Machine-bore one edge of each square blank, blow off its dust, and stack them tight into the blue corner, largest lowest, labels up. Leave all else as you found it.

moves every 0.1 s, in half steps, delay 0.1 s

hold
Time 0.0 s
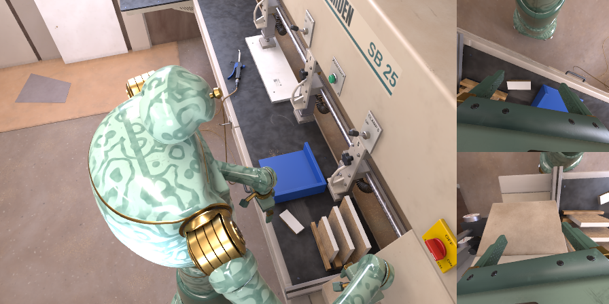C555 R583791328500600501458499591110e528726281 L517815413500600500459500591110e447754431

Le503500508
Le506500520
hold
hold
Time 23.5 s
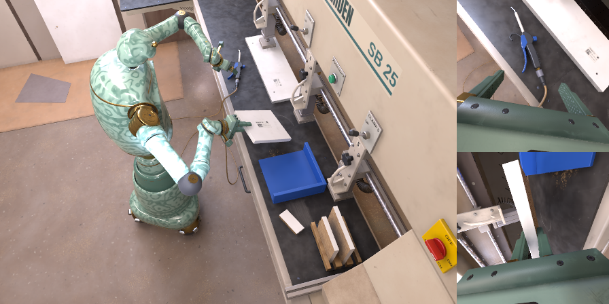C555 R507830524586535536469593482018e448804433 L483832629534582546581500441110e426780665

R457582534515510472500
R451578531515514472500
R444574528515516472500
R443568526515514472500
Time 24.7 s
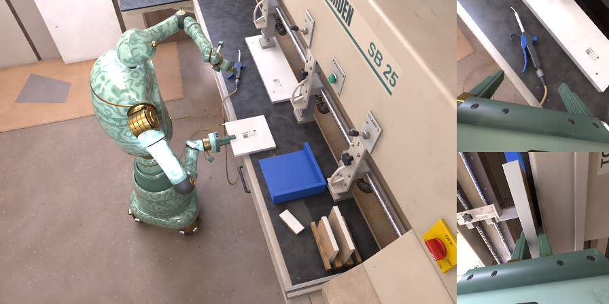C555 R491861534597502525498600500032e436836452 L483832629534582546581500441110e426780665

hold
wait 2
R466498491
R436496484497500499506
R441496485475496497500
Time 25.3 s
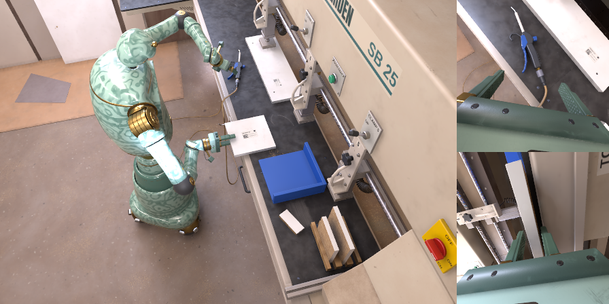C555 R489861533597502525498600500032e435836451 L483832629534582546581500441110e426780665

R468496494449494494507e510486486
R487496499434492492500e525480491
R491494501428490491507e526480493
R492494498428490491500e524480492
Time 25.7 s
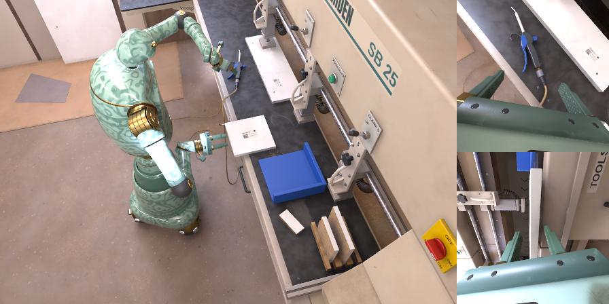C555 R481861531596508528503593464052e436833447 L483832629534582546581500441110e426780665

R492494498428490491507
R493494500428490491500
R492494498427490489506
R492494498428490491500e522486505
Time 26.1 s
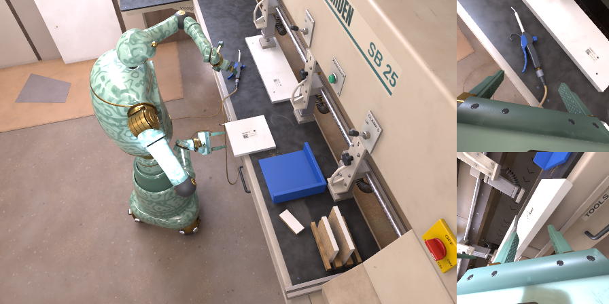C555 R479860531595515529512567427059e439830447 L483832629534582546581500441110e426780665

R492494495426490492507
R493494497426490492500
R493494497434492492500
R494496499458494493500e514498510
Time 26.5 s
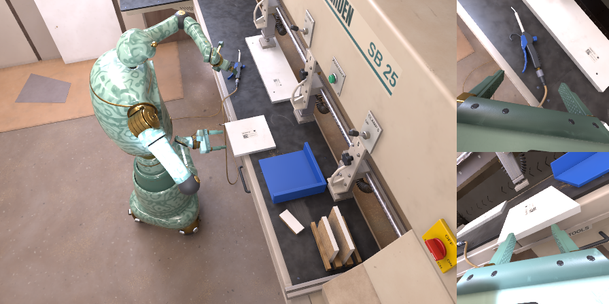C555 R477859530594524525523514404072e444828448 L483832629534582546581500441110e426780665

hold
R500500500497500499500
hold
hold
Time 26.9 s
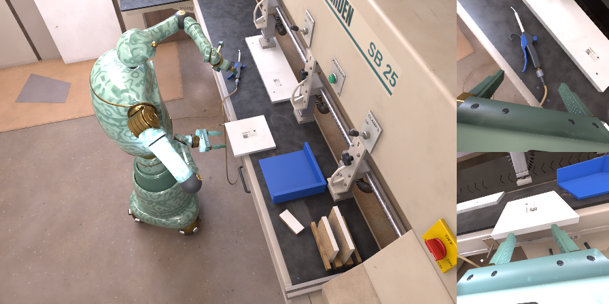C555 R477858530594526524524501403072e445828449 L483832629534582546581500441110e426780665

R524508508
R552516515
R575512519499500506500
R584506518497500514500
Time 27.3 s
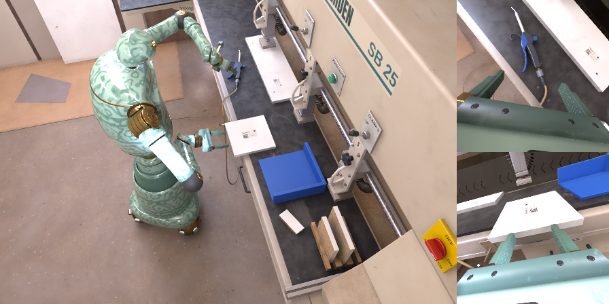C555 R482860532594525524524501403072e447827450 L483832629534582546581500441110e426780665

R590502519496500519500e550456516
R591500521495500522500
R589500522495500522500
R589500522495498522500
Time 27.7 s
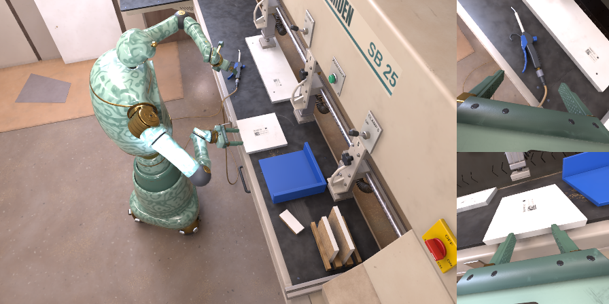C555 R500861536590537523524501403072e456819454 L483832629534582546581500441110e426780665

R589500522496498519500
R589498522497500514500
R591500521498500508500
R589500522499500506500
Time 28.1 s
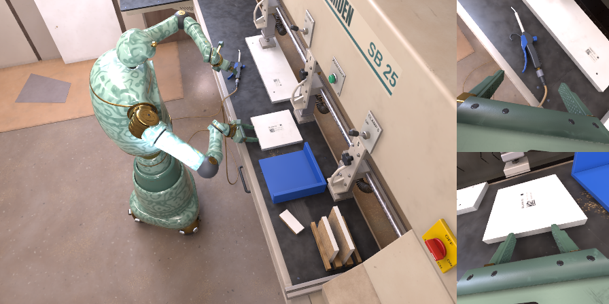C555 R522861541584549522524501403072e466811462 L483832629534582546581500441110e426780665

R585500520e527478542
R577498518e524480542
R558500513
R537502510
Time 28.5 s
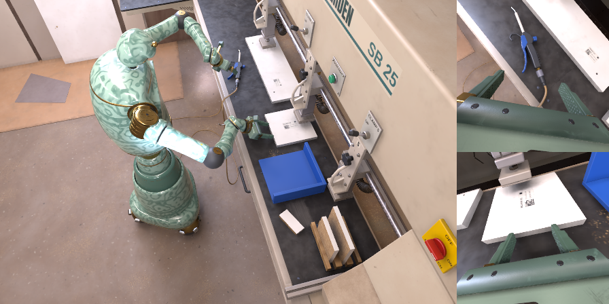C555 R539861545583551521524501403072e471807470 L483832629534582546581500441110e426780665

R528502506
R524502504
R517500504
hold
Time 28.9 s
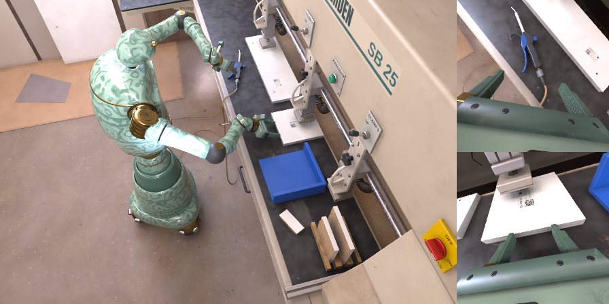C555 R544861547583551521525501403072e471807473 L483832629534582546581500441110e426780665

R507500500
hold
R502496499500500500460
R471474492500500500460
R439446486502500499460
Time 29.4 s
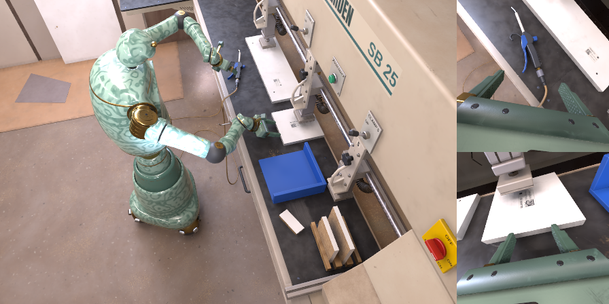C555 R545861547583551521524501403070e472807473 L483832629534582546581500441110e426780665

R442414487504502491481
R468394494504506483500
R490386504506508482500
R500384507506508482500e511468498
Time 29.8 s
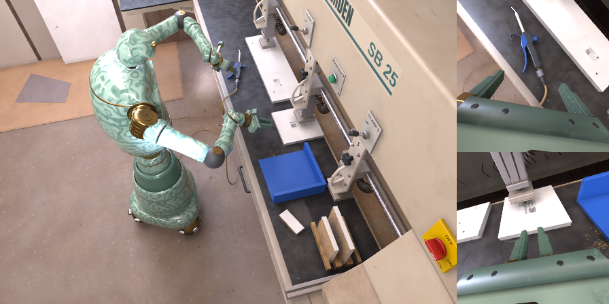C555 R535845544586546521523501403020e470803465 L482832629534582546581500441110e426780665

R503382505504508483500
R503380505502506485494
R503382505503504486500
R503386505503504489497
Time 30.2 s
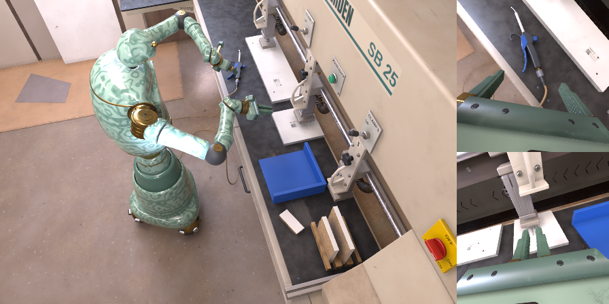C555 R536818546592534517518502402014e473795465 L483832629534582546581500441110e426780665

R503384505503504489500
R503384505501502490500e512450511
R504384507501500490500e510446508
R504384507501500490496e508448509
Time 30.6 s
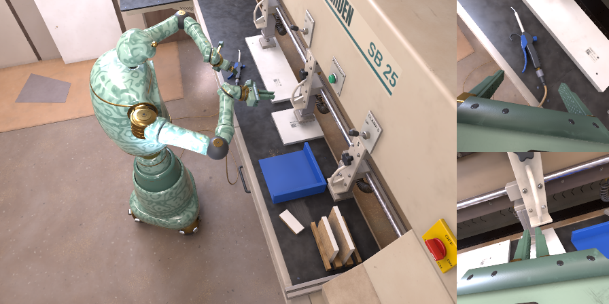C555 R536797547595528516516502401011e475788466 L483832629534582546581500441110e426780665

R505384504501500487500e506450510
R505384504501498487495
R505386504501496487500
R505384504501496487500
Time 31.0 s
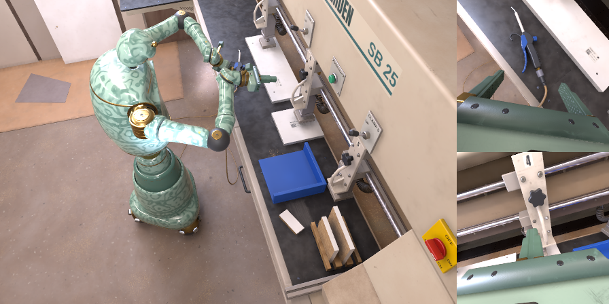C555 R538770548597519517517501401000e476775469 L483832629534582546581500441110e426780665

R506384506501496487500
R506384506501496487500
R506384506502496485500
R505382504503496482500
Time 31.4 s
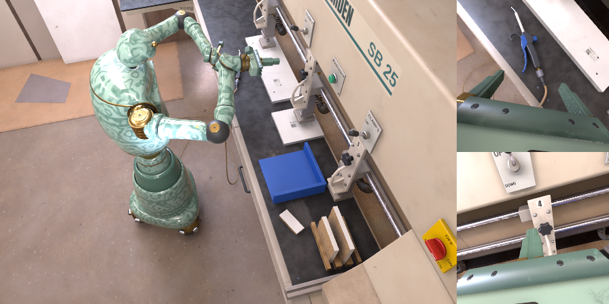C555 R539749549597511519519500402000e476767471 L483832629534582546581500441110e426780665

R507382503504496481500
R507382503504496481500
R506382506504496481500
R510388505503496479500
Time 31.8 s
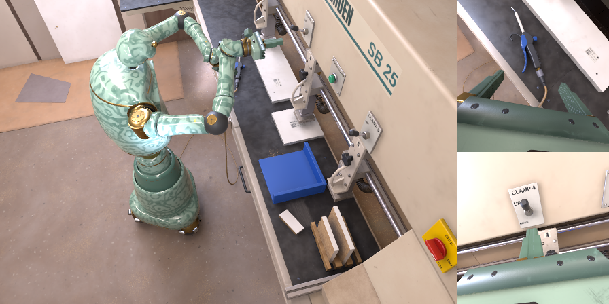C555 R541724550597498522522500402000e475758474 L483832629534582546581500441110e426780665

R529414508504496481500
R547448511504498483500
R551498513
R540536511
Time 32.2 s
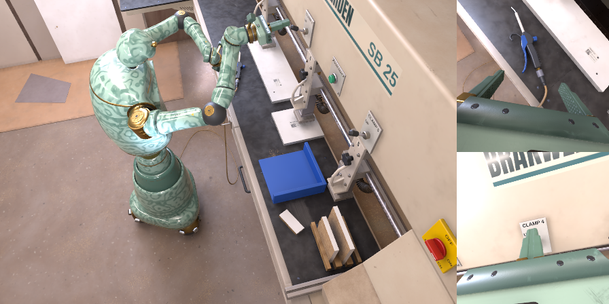C555 R548706552596484524524500403000e475752481 L483832629534582546581500441110e426780665

R519558504
R507566500
R518582503e508538483
R530578507e505530490
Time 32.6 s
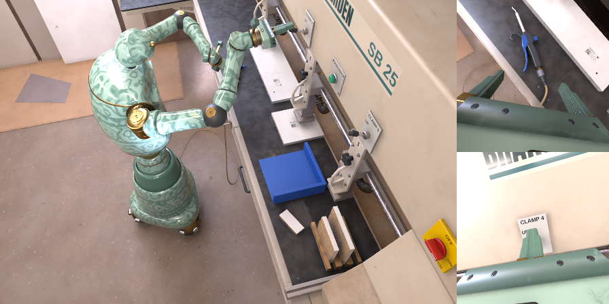C555 R549713553595482524524500403000e476757479 L482831629534582546581500441110e426780665

R520548506
R506518501
hold
hold
